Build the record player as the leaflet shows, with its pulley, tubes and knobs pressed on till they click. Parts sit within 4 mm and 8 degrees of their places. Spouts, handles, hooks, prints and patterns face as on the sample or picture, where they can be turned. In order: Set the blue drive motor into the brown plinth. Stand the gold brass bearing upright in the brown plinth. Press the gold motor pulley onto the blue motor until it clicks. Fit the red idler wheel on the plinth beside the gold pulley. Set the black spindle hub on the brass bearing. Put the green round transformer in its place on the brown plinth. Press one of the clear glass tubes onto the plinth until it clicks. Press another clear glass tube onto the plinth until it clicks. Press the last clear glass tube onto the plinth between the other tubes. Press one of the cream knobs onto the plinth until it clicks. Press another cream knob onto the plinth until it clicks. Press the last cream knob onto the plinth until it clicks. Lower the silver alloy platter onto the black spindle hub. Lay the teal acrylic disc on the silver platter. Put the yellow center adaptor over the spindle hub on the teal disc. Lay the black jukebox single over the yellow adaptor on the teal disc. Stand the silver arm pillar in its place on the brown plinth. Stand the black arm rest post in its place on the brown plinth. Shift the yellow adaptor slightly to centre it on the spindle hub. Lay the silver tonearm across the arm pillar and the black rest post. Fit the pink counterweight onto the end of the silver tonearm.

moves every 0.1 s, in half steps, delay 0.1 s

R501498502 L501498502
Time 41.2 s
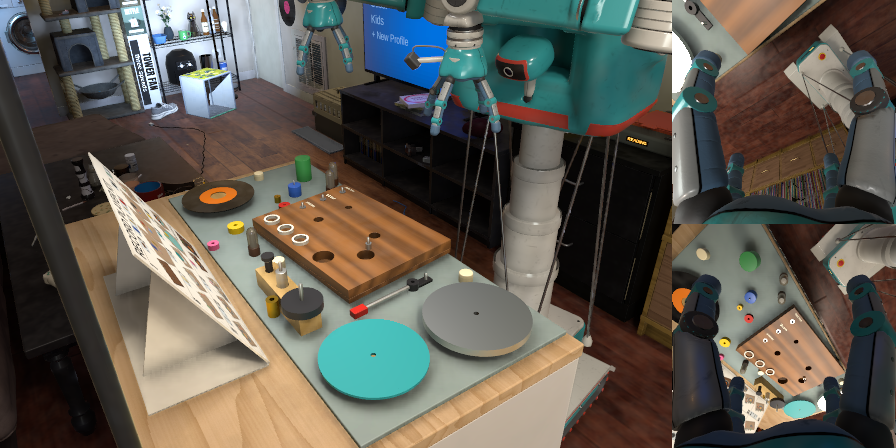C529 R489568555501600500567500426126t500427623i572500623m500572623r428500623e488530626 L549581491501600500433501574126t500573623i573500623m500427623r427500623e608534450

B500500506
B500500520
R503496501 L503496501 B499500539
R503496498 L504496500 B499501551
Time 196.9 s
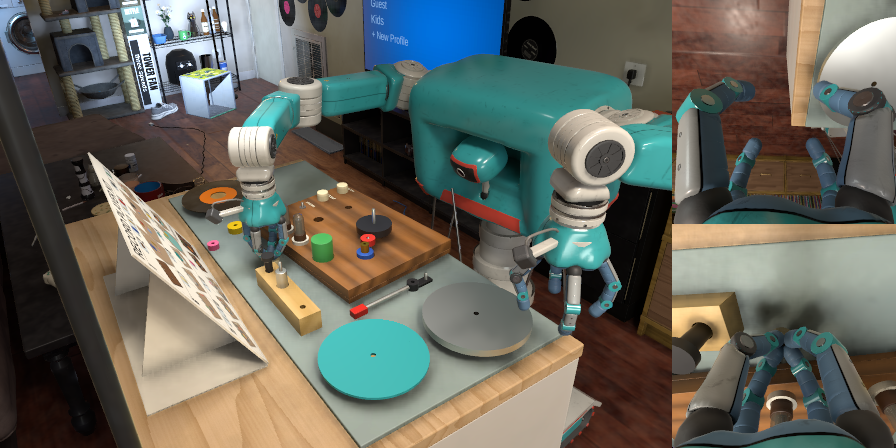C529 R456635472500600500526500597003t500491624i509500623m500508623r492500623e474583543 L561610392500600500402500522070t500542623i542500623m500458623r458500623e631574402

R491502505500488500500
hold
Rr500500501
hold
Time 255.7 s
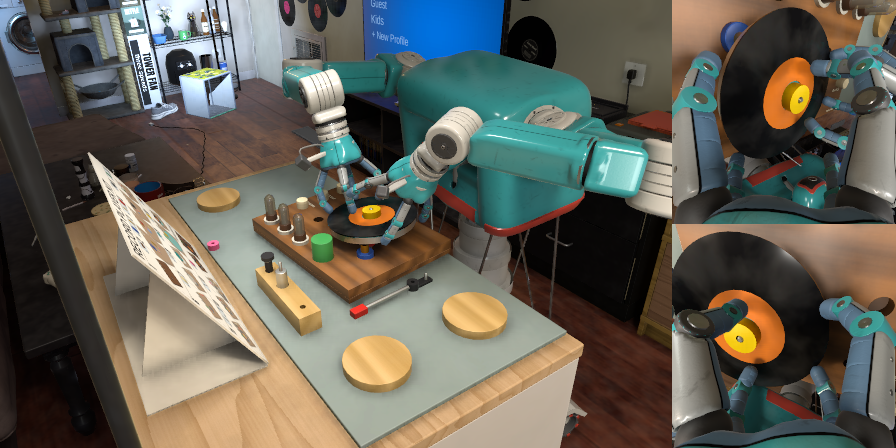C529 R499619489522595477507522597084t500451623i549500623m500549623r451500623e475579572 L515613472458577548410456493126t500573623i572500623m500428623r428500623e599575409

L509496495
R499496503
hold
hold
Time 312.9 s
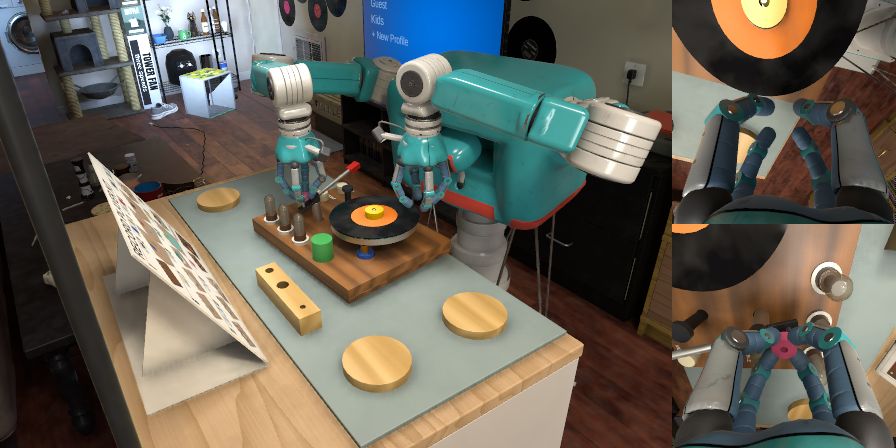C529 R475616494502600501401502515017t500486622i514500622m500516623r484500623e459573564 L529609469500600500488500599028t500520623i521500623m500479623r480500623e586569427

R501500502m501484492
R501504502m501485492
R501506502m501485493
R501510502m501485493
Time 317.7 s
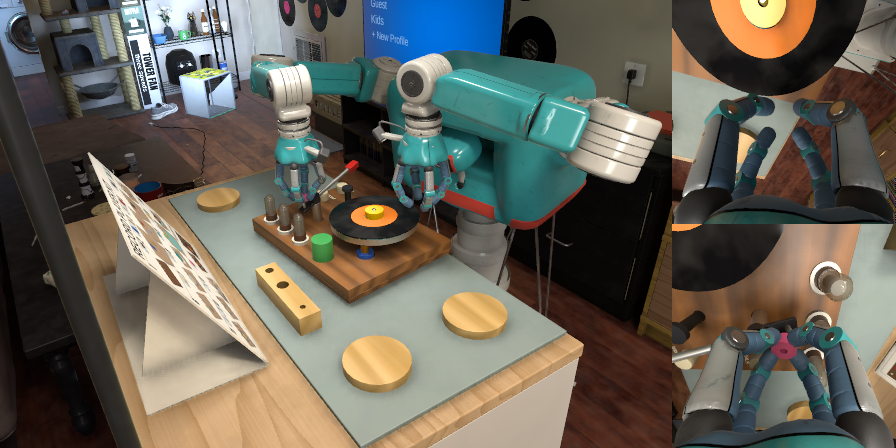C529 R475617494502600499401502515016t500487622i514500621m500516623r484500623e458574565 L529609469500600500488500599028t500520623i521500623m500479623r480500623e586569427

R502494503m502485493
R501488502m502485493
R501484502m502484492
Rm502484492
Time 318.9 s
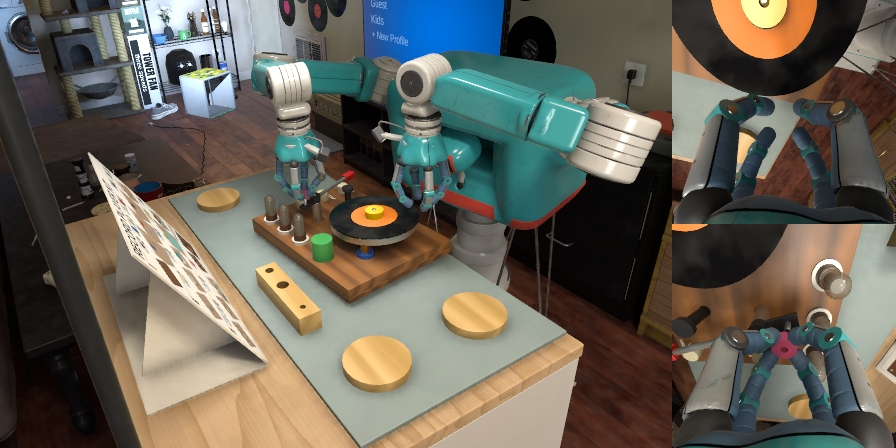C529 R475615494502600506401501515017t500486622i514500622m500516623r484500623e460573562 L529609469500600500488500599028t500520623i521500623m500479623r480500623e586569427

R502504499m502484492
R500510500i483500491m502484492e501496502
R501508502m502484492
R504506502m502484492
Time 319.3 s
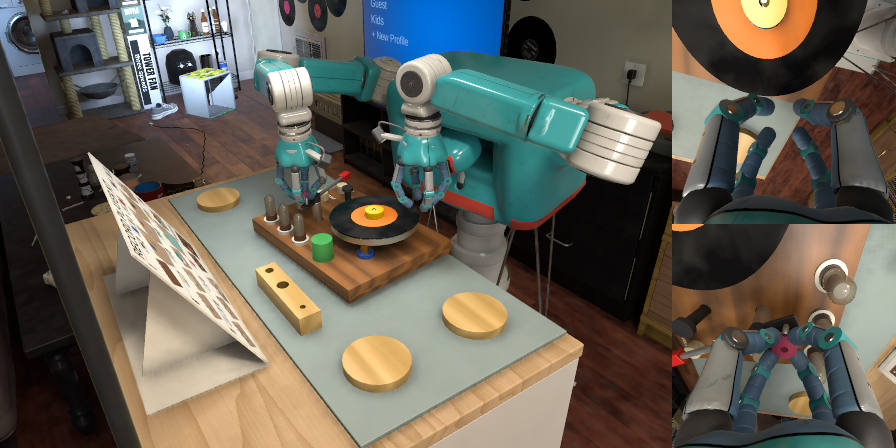C529 R475617494502599511401500514017t500486622i514500622m500516623r484500623e462571560 L529609469500600500488500599028t500520623i521500623m500479623r480500623e586569427

R503508501m502485492
R500506500m502485492
Rm502484493
Rm502485493
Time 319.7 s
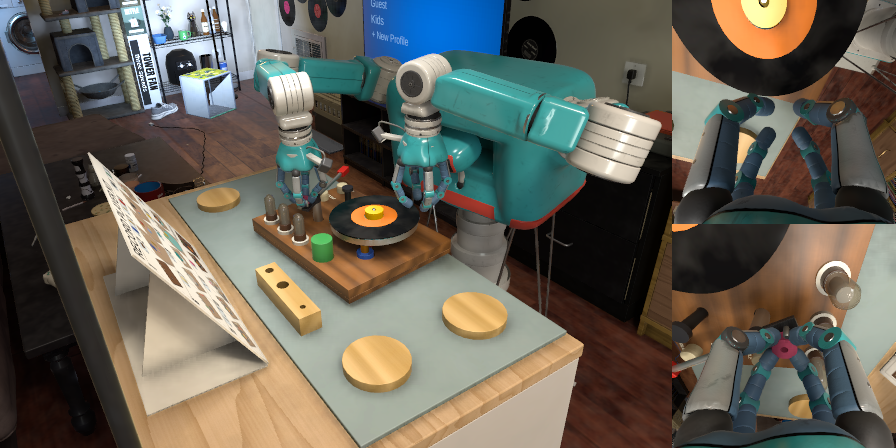C529 R475618494501599510401500514016t500486622i514500622m500516623r484500623e462571560 L529609469500600500488500599028t500520623i521500623m500479623r480500623e586569427

Rm502484493
Rm502484492
R501498502m502484492
R501494502m502484492
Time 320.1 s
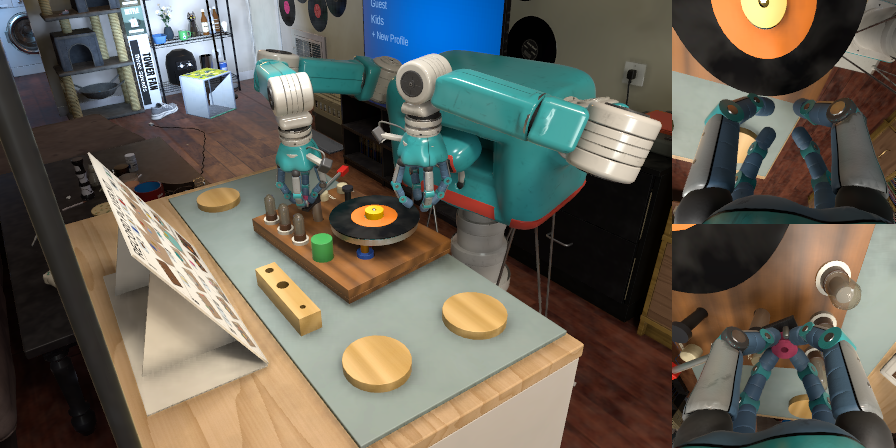C529 R475618494501599510401500514016t500487622i514500622m500516623r484500623e462571560 L529609469500600500488500599028t500520623i521500623m500479623r480500623e586569427

Rm502484492
Ri482500490m503484492
Rm503484492
Rm503484492r516500492
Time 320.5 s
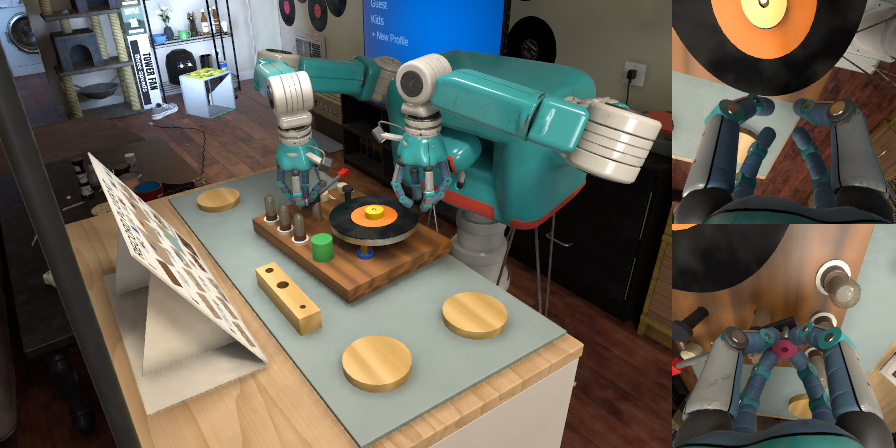C529 R475618494501599510401500514017t500486622i514500622m500516623r484500623e462571560 L529609469500600500488500599028t500520623i521500623m500479623r480500623e586569427

Rm503484492
Rt500505498i491500496m501492497r509500497
Rt500501500i499500500m500499500r501500500
Rt500499500i501500500m500501500r499500500
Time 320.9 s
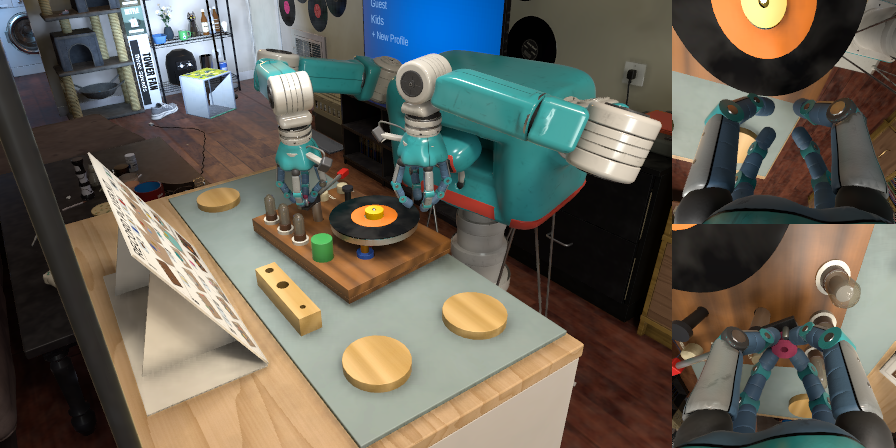C529 R475618494501599510401500514017t500486623i514500622m500517623r484500624e462571560 L529609469500600500488500599028t500520623i521500623m500479623r480500623e586569427

Rt500497499i502500499m500503499r498500499
Rt500496499i503500499m500503499r496500499
Rt500496500i504500500m500504500
Rm500502500r497500500
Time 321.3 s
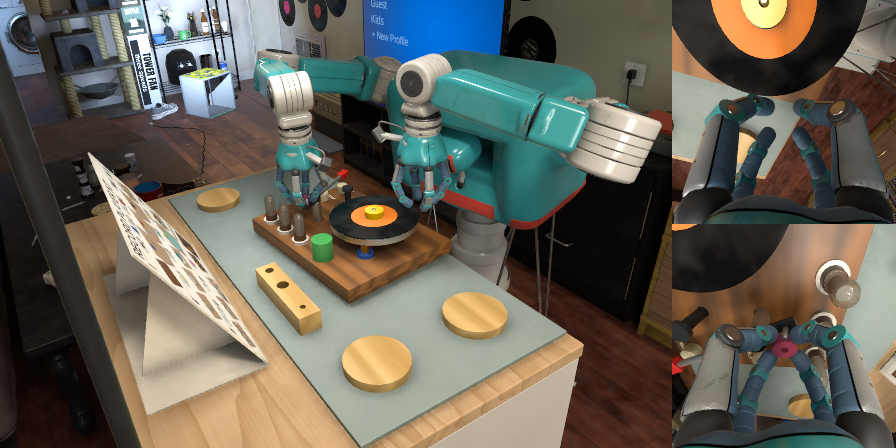C529 R475618494501599510401500514024t500482622i517500622m500520623r481500623e462571560 L529609469500600500488500599028t500520623i521500623m500479623r480500623e586569427

Rm500501500
R501488502 Lt500509500i509500500m500491500r491500500
R500474504i502500500 Lt500517500i517500500m500483500r483500500
R497460523498500501500t500491500i511500501m500508500r492500500 Lt500524500i524500500m500476500r476500500
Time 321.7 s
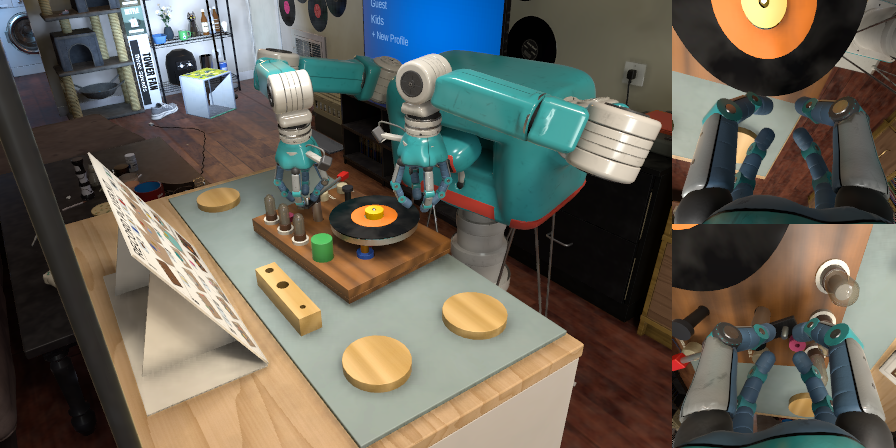C529 R475616494501599510401500514027t500481623i520500622m500521623r479500623e462570560 L529609469500600500488500599043t500529623i528500623m500472623r473500623e586569427

R489452554t500482501i518500501m500516500r483500500 Lt500526500i527500500m500473500r473500500
R480454583496500500500t500476501i524500501m500523500r477500500 Lt500525500i527500500m500473500r473500500
R476466599t500474500i527500500m500527500r473500500
R475478606497500502500t500475500i527500500m500527500r474500500 Li510500499
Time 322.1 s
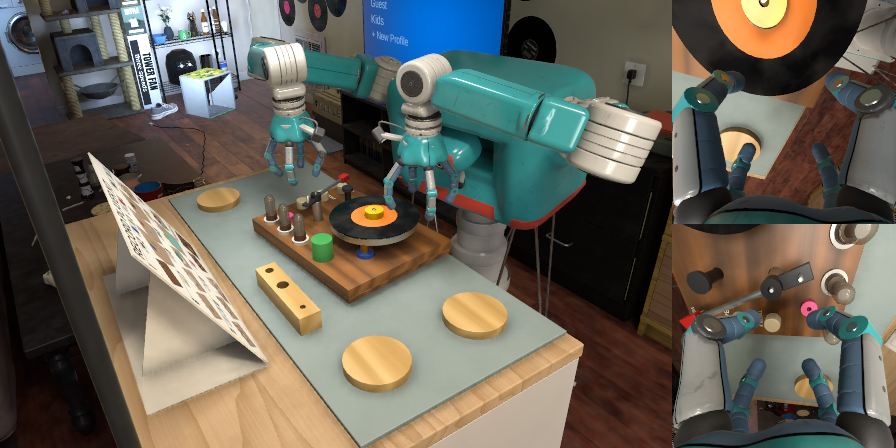C529 R472608507501600508401500514066t500460624i539500624m500539624r461500624e458566571 L529609469500600500488500599099t500557624i556500624m500444624r445500624e586569427

R475484606t500483499i518500499
R475486606497500499500r490500499
R473486607497500499500
R473484607496500500500e501494616
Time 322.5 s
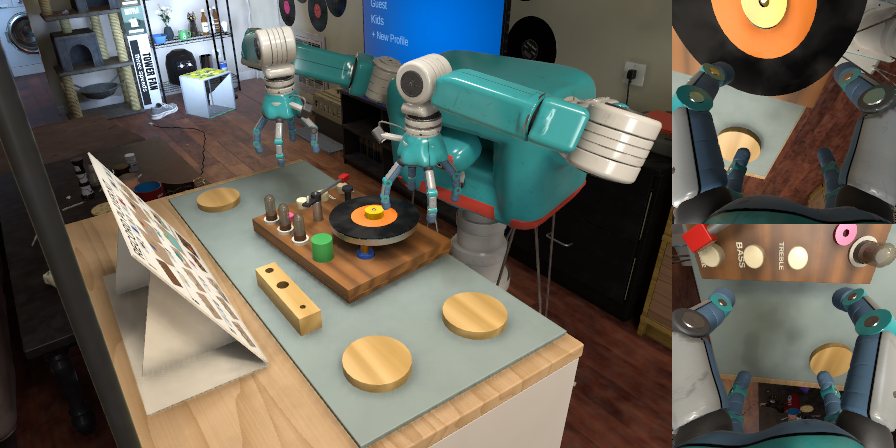C529 R465604533501600505401500514109t500439623i561500623m500561624r439500623e451566601 L529609469500600500488500599110t500562623i562500623m500438623r439500623e586569427

R475484606i501500500
R479486597498500501500
R480490583498500501500
R486492561496500500500
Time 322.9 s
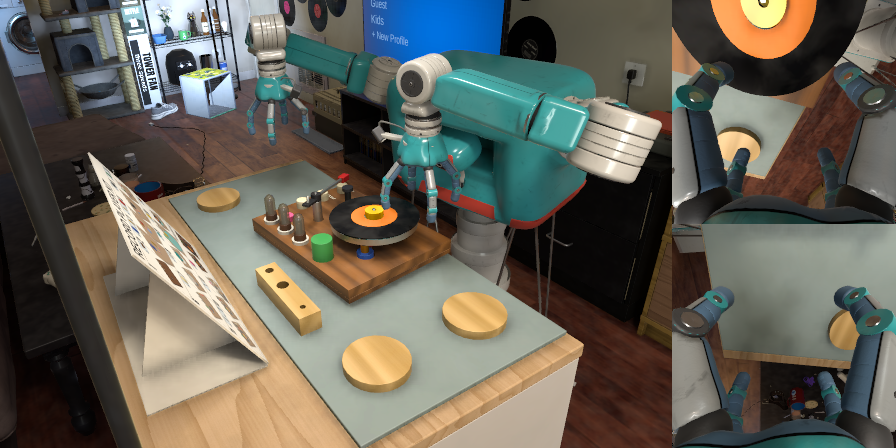C529 R459602554500600502401500514110t500439623i562500623m500562624r438500623e454565623 L529609469500600500488500599110t500562623i562500623m500438623r439500623e586569427

R492496539
R495496519498500501500
hold
R501498502
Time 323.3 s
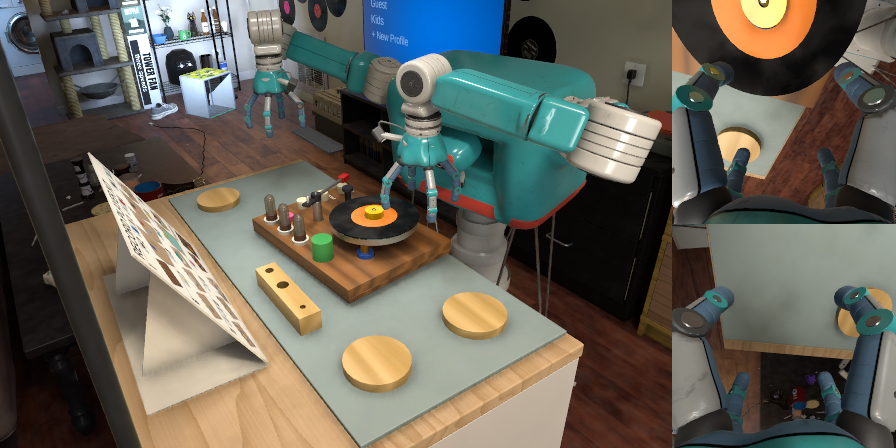C529 R458601559500600500401500514110t500439623i562500623m500562624r438500623e456565630 L529609469500600500488500599110t500562623i562500623m500438623r439500623e586569427

hold
hold
R502490496t500509500i491500500m500493500r508500500 L503488494
R505484488t500513500i487500500m500489500r512500500 L504478482
R510484469i488500500m500489500r512500500 L508476454
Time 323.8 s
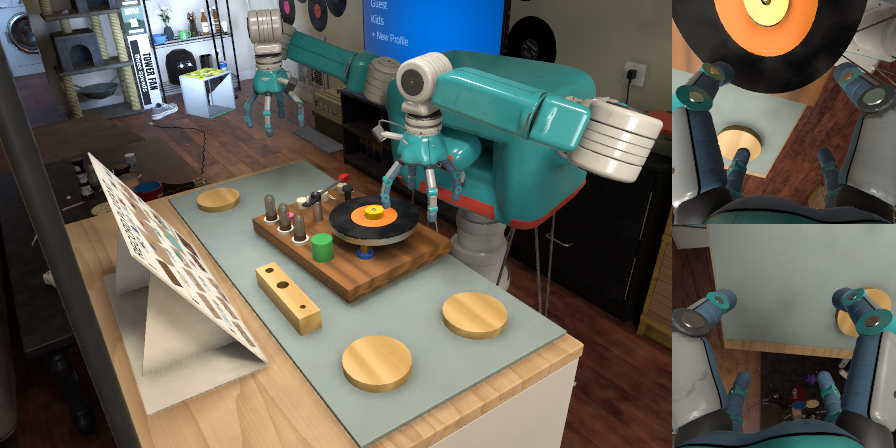C529 R458600558500600500401500514096t500446623i555500623m500556624r445500623e456565628 L529607467500600500488500599110t500562623i562500623m500438623r439500623e587568426

R514488448t500506500i488500500m500489500r512500500 L511478427
R518492430t500503500i488500500m500489500r512500500e485490428 L513482410
R522496421t500503500i488500500m500489500r512500500 L515486404
R524500420t500506500i488500500m500488500r512500500 L514488403e548492491
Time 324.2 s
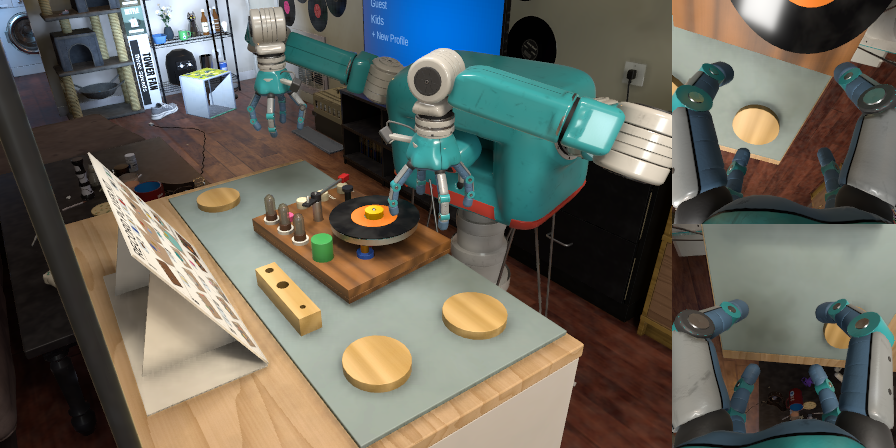C529 R462599544500600500401500514077t500453623i541500623m500543624r459500623e453564613 L532604449500600500488500599110t500562623i562500623m500438623r439500623e596570423

R523502418t500508500i488500500m500488500r512500500 L513488405e542482497
R523502418t500512500i488500500m500488500r512500500 L512488420
R523502418t500512500i489500500m500487500r512500500 L511490434
R521502419t500512500i495500500m500494500r505500500 L508492454
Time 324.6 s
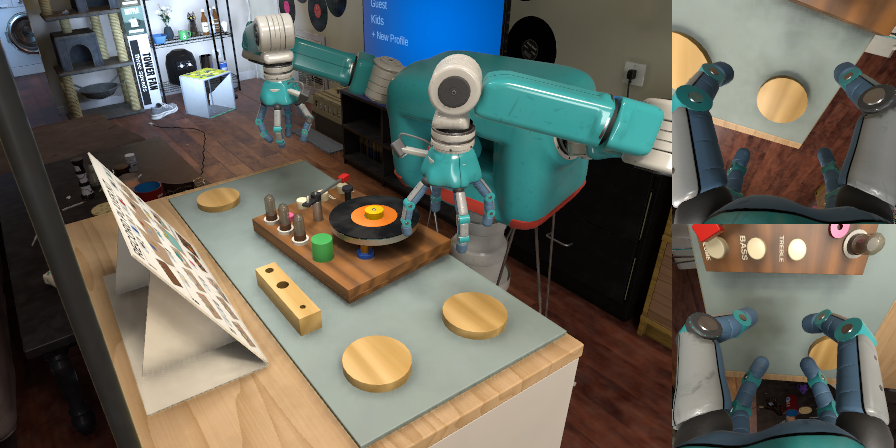C529 R467600525500600501401500514050t500465623i527500623m500529624r473500623e452563595 L534602431500600501488499599110t500562623i562500623m500438623r439500623e603568422

R522500421t500512500i495500500m500494500r505500500 L505494476
R524502420499500498500t500502499i495500498m500494498r506500498 L504496491
R524504420t500504498i488500496m500487496r512500496
R521506424t500501500i499500500m500498500r501500500 L500498500
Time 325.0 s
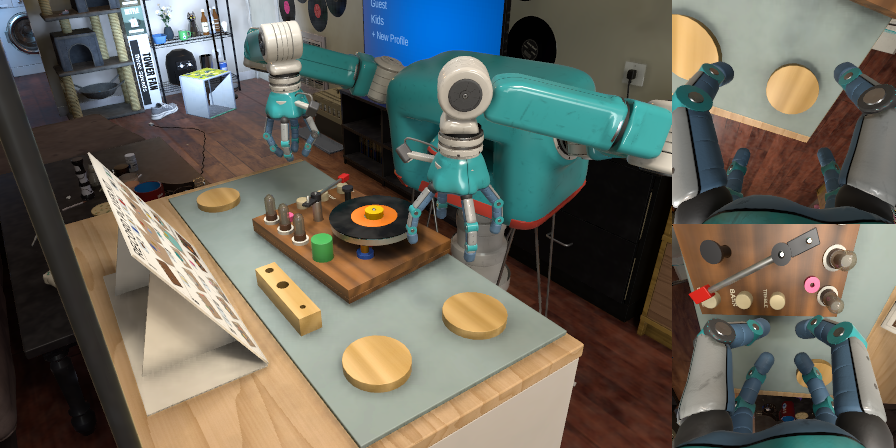C529 R471601510501600501401500514035t500473623i522500622m500522623r479500622e455563581 L535602427500600500488500599110t500562623i562500623m500438623r439500623e604568422

R519508432t500506499i496500499m500495498r504500499
R516516447t500509498i492500497m500492496r508500497
R512520464t500498501i503500501m500503501r497500501
R505518481t500498502i507500503m500507503r493500503
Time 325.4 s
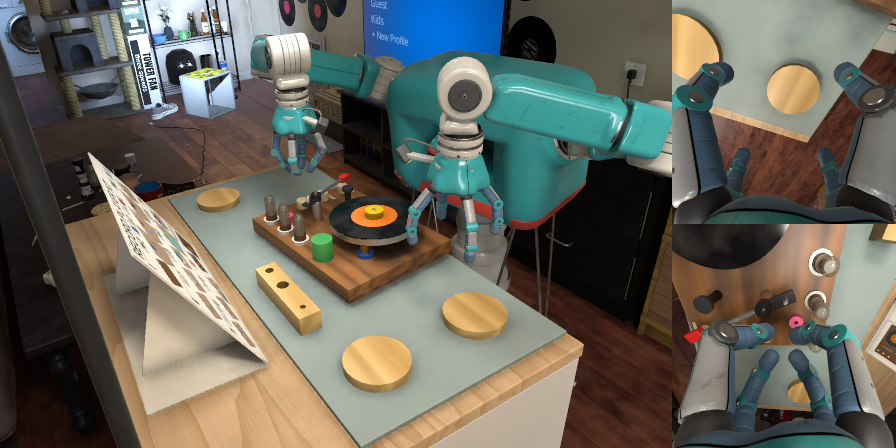C529 R474604496500600501401500514020t500481621i514500620m500514620r486500620e460565567 L534602427500600500488500599110t500562623i562500623m500438623r439500623e604568422

R502514495i508500503r492500503
R501506502
R501500502
hold
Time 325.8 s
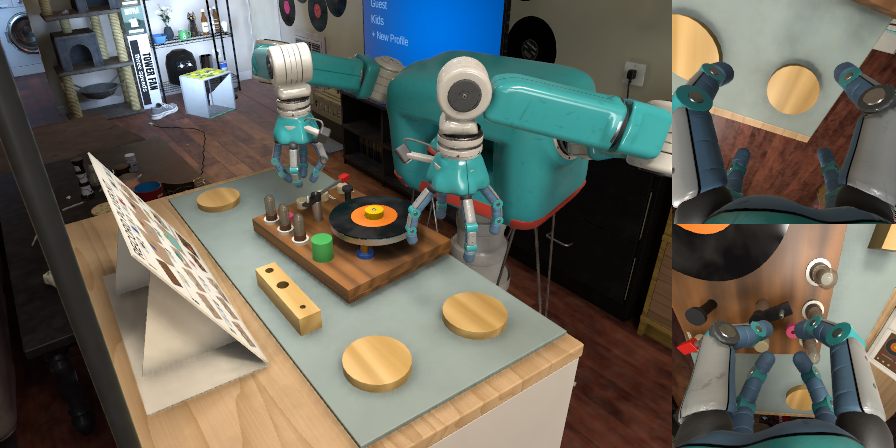C529 R475607494500600500401500514031t500477623i522500623m500522623r478500623e461567565 L534602427500600500488500599110t500562623i562500623m500438623r439500623e604568422

hold
R495498503t500492500i508500500m500508500r492500500
R489498504500496500500t500484500i516500500m500517500r483500500
R473498506500492500500t500477500i523500500m500524500r476500500
R460500507500488500500t500478500i524500500m500524500r476500500
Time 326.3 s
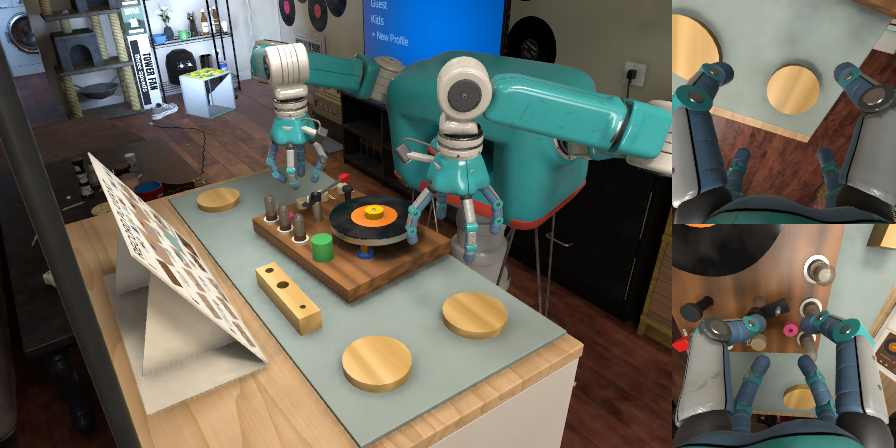C529 R471607495500600500401500511061t500462624i536500623m500536624r464500624e460567566 L534602427500600500488500599110t500562623i562500623m500438623r439500623e604568422

R448502509500486500500
R439504509500484500500
R439506509500482500500
R446510510498482501500
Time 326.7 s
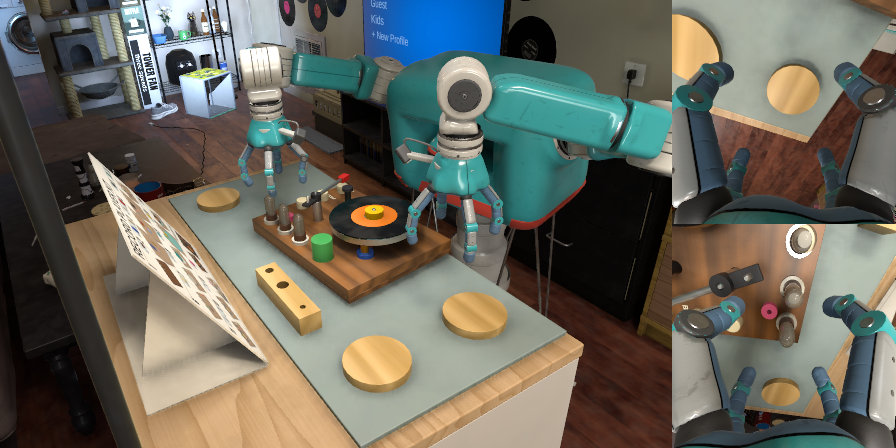C529 R459609496501600500400501499091t500448624i552500623m500552624r448500624e458569568 L534602427500600500488500599110t500562623i562500623m500438623r439500623e604568422

R463524507498482501500
R477540504500482500500
R489548501501484502500
R498548501501486502500
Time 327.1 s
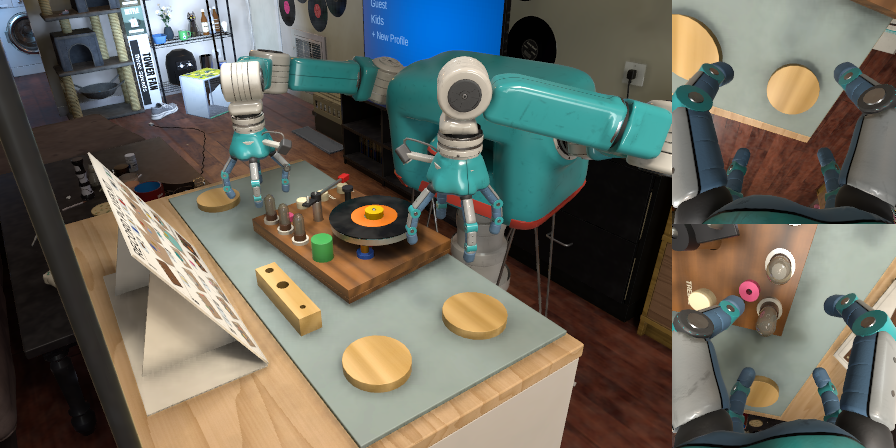C529 R453616497501600500401501487091t500448624i553500623m500552623r447500624e456573569 L534602427500600500488500599110t500562623i562500623m500438623r439500623e604568422

R503538501500488500500e496514505
R503530501498490501500
R503518501498494501500
R501510502500496500500
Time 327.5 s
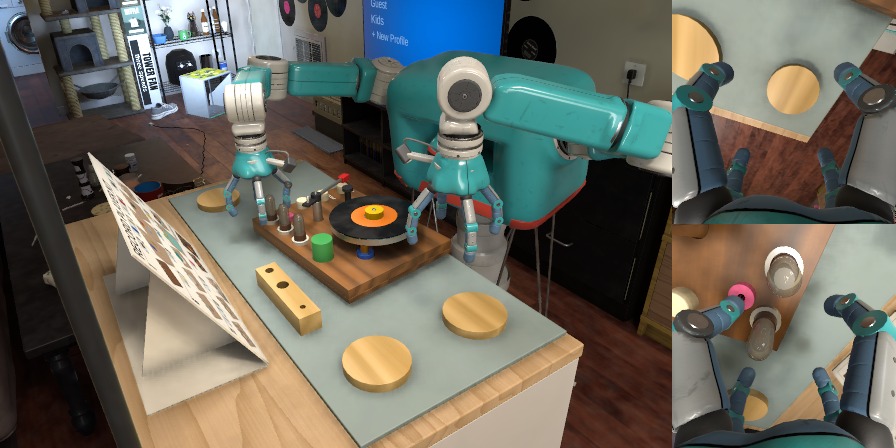C529 R453624497500600500402500479091t500448624i553500623m500552623r447500624e455576570 L534602427500600500488500599110t500562623i562500623m500438623r439500623e604568422

R501504502
hold
hold
hold
hold
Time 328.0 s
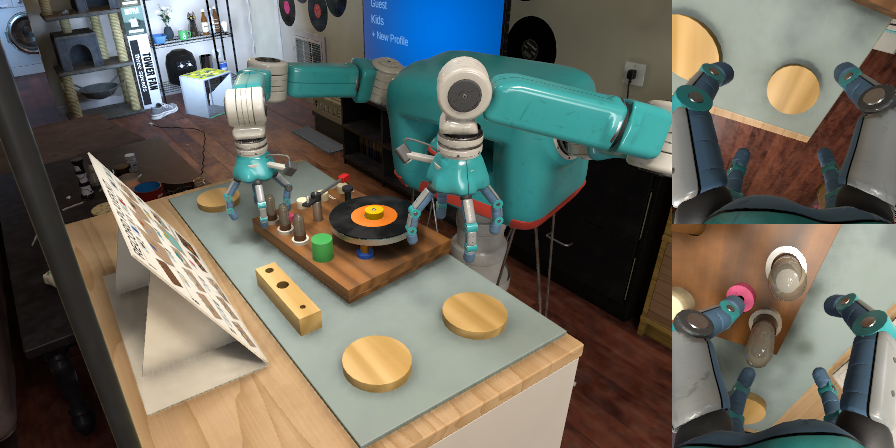C529 R453626498500600500403500478091t500448624i553500623m500552623r447500624e455577570 L534602427500600500488500599110t500562623i562500623m500438623r439500623e604568422

R503500501
R503504501
R503508501
R501506502
R501506502
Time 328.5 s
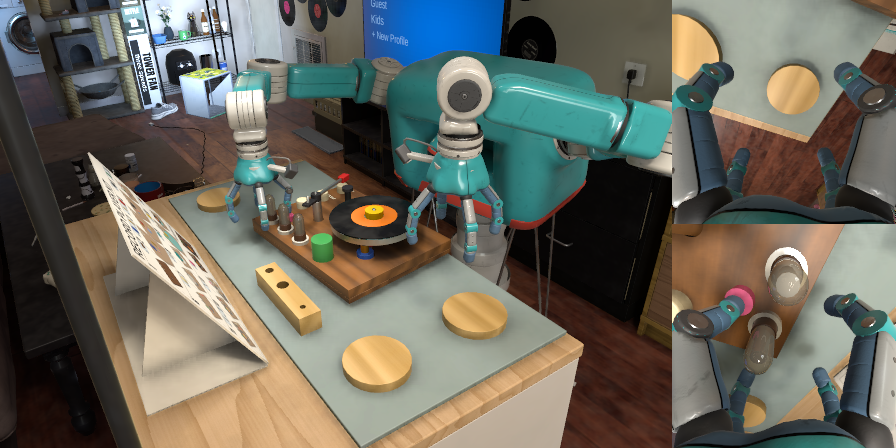C529 R453627497500600500403500478091t500448624i553500623m500552623r447500624e455578570 L534602427500600500488500599110t500562623i562500623m500438623r439500623e604568422

R501504502
R501504502
R501498502
hold
Rt500499500
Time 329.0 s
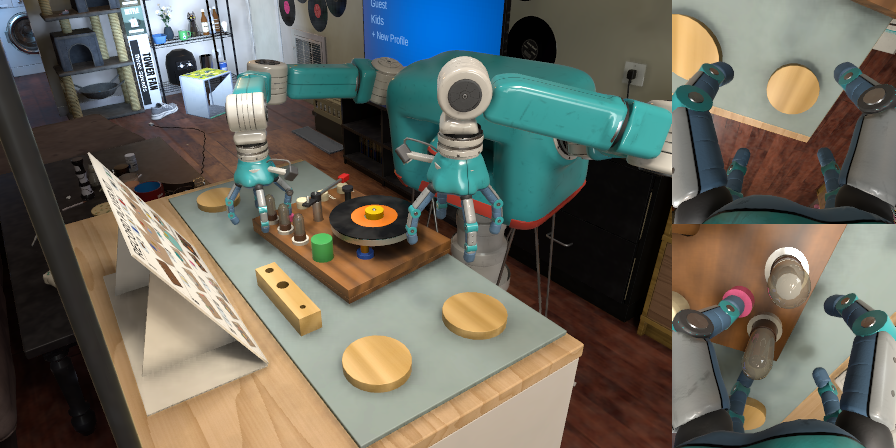C529 R453628498500600500403500478091t500448623i553500623m500552623r447500624e455579570 L534602427500600500488500599110t500562623i562500623m500438623r439500623e604568422

hold
hold
hold
hold
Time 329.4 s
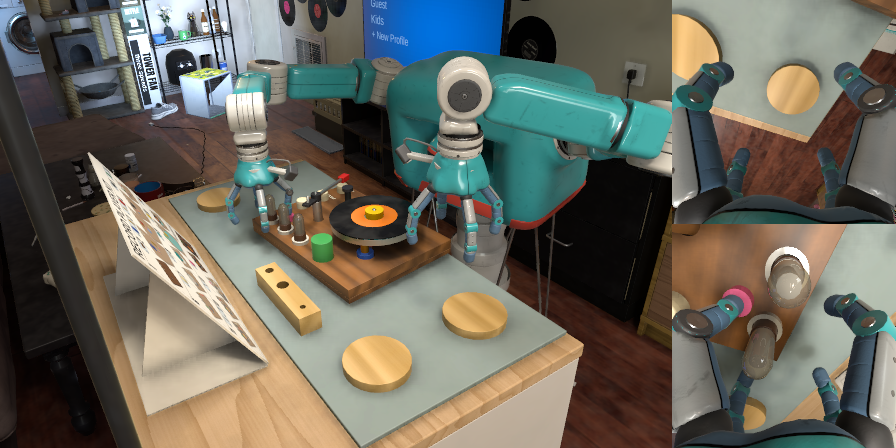C529 R453628498500600500403500478092t500447623i553500623m500552623r447500624e455579570 L534602427500600500488500599110t500562623i562500623m500438623r439500623e604568422

R502498503
R502498508t500500499
R501498513
R500498516
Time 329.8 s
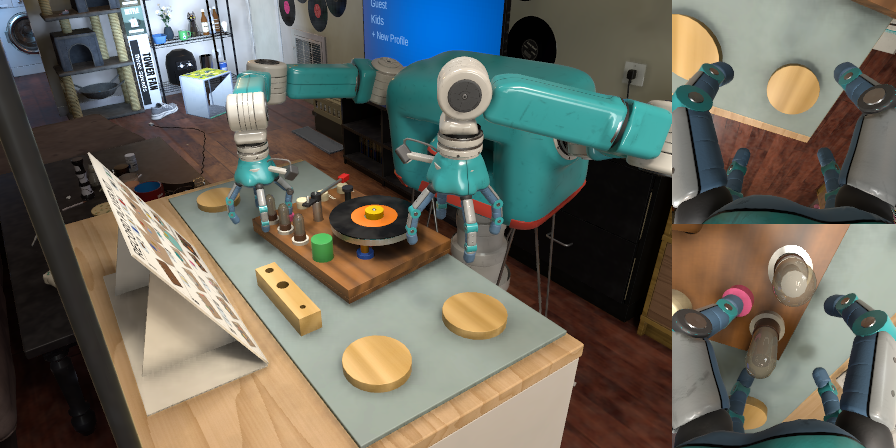C529 R453628499500600500403500478092t500447623i553500623m500552623r447500624e454579572 L534602427500600500488500599110t500562623i562500623m500438623r439500623e604568422

R500498516t500501500
R501496518
R500496521t500501501
R502498520
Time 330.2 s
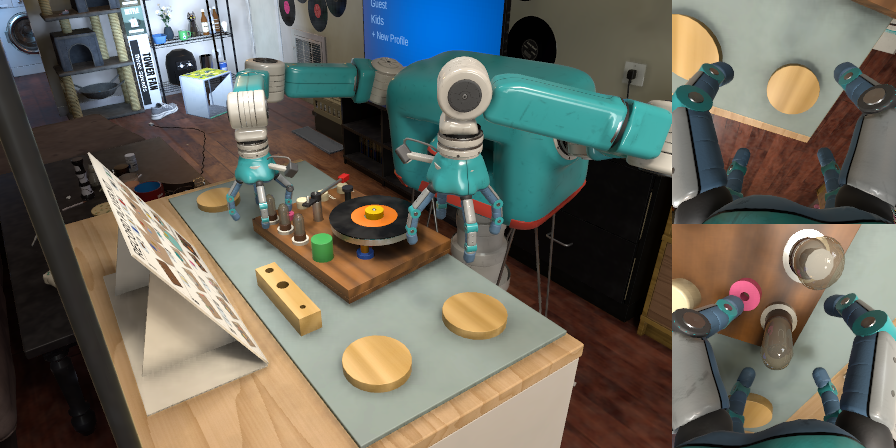C529 R453628502500600500403500478092t500447623i553500623m500552623r447500624e453578575 L534602427500600500488500599110t500562623i562500623m500438623r439500623e604568422

R500498516
R500496512
R501490506
R502486503
